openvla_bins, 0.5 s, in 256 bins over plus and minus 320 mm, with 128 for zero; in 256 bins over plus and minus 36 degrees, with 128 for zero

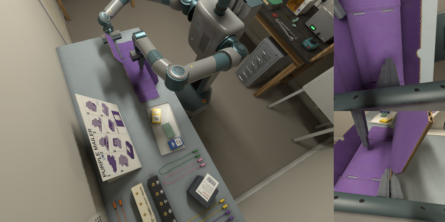R -334 -383 1122, 33 90 28, -90 39 -18, 2. L -179 -303 1106, -12 38 92, 88 -39 27, 0. Base. Camera 960, 11 -38 -92

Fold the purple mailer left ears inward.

128 128 128 128 128 128 0 113 139 121 128 131 132 0 128 128 128
